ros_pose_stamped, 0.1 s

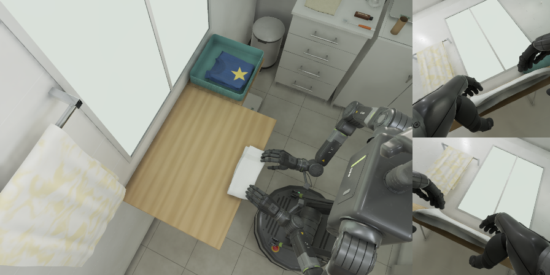R 336 -76 15, 79 32 -52, 54 2 84, 67, tips 14 5 125, 21 88 126, 4 88 125, -13 89 122, -27 89 109. L 330 73 15, 82 -26 -51, -54 -2 -84, 67, tips 15 -6 124, 21 -88 125, 4 -88 125, -13 -89 121, -27 -90 109. Base. Camera 329 426 1405, 22 -33 -92, -88 -47 -4
right_pose: {position: {x: 0.3355, y: -0.0761, z: 0.0153}, orientation: {x: 0.551, y: 0.674, z: 0.431, w: 0.237}}
right_gripper: {position: 0.0675}
right_thumb: {thumb_x: 0.0145, thumb_y: 0.0055, thumb_z: 0.1245}
right_index: {index_x: 0.0214, index_y: 0.0878, index_z: 0.1256}
right_middle: {middle_x: 0.0037, middle_y: 0.0880, middle_z: 0.1255}
right_ring: {ring_x: -0.0127, ring_y: 0.0890, ring_z: 0.1218}
right_little: {little_x: -0.0272, little_y: 0.0891, little_z: 0.1089}
left_pose: {position: {x: 0.3302, y: 0.0730, z: 0.0153}, orientation: {x: -0.576, y: 0.652, z: -0.423, w: 0.252}}
left_gripper: {position: 0.0673}
left_thumb: {thumb_x: 0.0151, thumb_y: -0.0055, thumb_z: 0.1241}
left_index: {index_x: 0.0212, index_y: -0.0880, index_z: 0.1252}
left_middle: {middle_x: 0.0040, middle_y: -0.0877, middle_z: 0.1247}
left_ring: {ring_x: -0.0127, ring_y: -0.0887, ring_z: 0.1214}
left_little: {little_x: -0.0273, little_y: -0.0904, little_z: 0.1088}
base: {forward: 0.0000, left: 0.0000, turn_left: 0.000}

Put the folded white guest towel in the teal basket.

right_pose: {position: {x: 0.3447, y: -0.0763, z: 0.0131}, orientation: {x: 0.551, y: 0.673, z: 0.431, w: 0.239}}
right_gripper: {position: 0.0677}
right_thumb: {thumb_x: 0.0146, thumb_y: 0.0053, thumb_z: 0.1245}
right_index: {index_x: 0.0214, index_y: 0.0877, index_z: 0.1256}
right_middle: {middle_x: 0.0038, middle_y: 0.0882, middle_z: 0.1255}
right_ring: {ring_x: -0.0126, ring_y: 0.0892, ring_z: 0.1218}
right_little: {little_x: -0.0272, little_y: 0.0885, little_z: 0.1088}
left_pose: {position: {x: 0.3395, y: 0.0739, z: 0.0132}, orientation: {x: -0.574, y: 0.651, z: -0.426, w: 0.255}}
left_gripper: {position: 0.0676}
left_thumb: {thumb_x: 0.0152, thumb_y: -0.0054, thumb_z: 0.1241}
left_index: {index_x: 0.0211, index_y: -0.0879, index_z: 0.1252}
left_middle: {middle_x: 0.0039, middle_y: -0.0879, middle_z: 0.1247}
left_ring: {ring_x: -0.0127, ring_y: -0.0889, ring_z: 0.1214}
left_little: {little_x: -0.0273, little_y: -0.0903, little_z: 0.1084}
